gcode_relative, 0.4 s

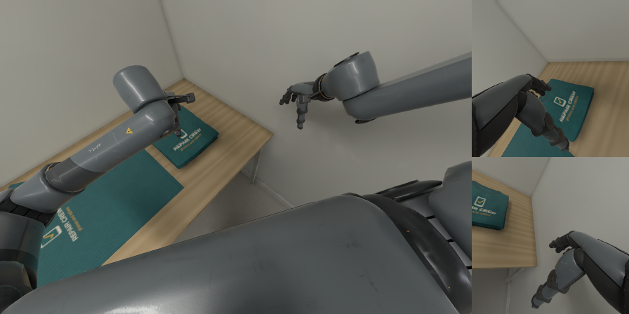R 448 -311 1122, 0 0 -100, 100 0 0, 96, tips 17 -13 122, 29 106 123, 6 107 125, -18 107 121. L 527 73 1116, 0 0 -100, -100 0 0, 96, tips 17 13 122, 29 -106 123, 6 -107 125, -18 -107 121. Base. Head -16 60. Camera 116 -18 1512, 48 -13 -87, -27 -96 0

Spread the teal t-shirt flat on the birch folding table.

M100 (base) 14.3 1.7 13.8
